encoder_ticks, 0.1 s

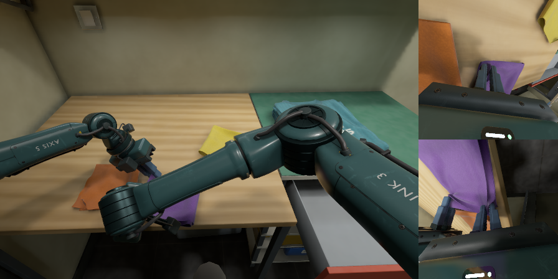R joints 85 -12 -110 91 -129 71 -151, 391 177 827, 49 20 -85, -87 9 -48, 8. L joints 69 45 -82 85 -81 64 28, 511 161 826, 2 -48 -88, -8 -88 47, 8. Torso joints 358. Base. Head 0 40. Camera 114 0 1296, 77 0 -64, 0 -100 0
3017,1907,798,3089,577,2852,331,8,2836,2565,1118,3021,1130,2780,2372,8,358,0,0,2048,2048,2503

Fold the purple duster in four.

3016,1910,805,3086,595,2847,320,13,2839,2562,1115,3024,1120,2776,2380,15,358,0,0,2048,2048,2502
